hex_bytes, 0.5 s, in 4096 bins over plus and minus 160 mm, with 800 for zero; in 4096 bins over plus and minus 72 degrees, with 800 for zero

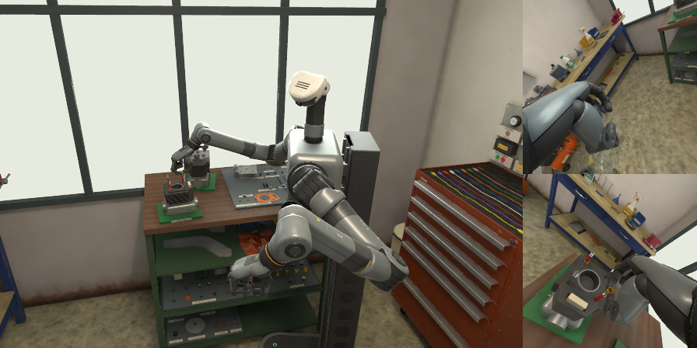R -354 780 1635, -3 100 0, -95 -3 -31, 0, tips 17 35 106, 25 55 109, 6 45 64, -14 43 57. L -19 672 739, 0 100 0, 97 0 -25, 10, tips 18 -28 107, 26 -65 109, 6 -44 75, -13 -40 67. Camera 957, 1 43 90, 100 -2 0

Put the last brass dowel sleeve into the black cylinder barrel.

80E80675C7F27E5800F717DF78781A80287C82B8008008008008008008007FF800800800800E48800800800800800800800800800800800800
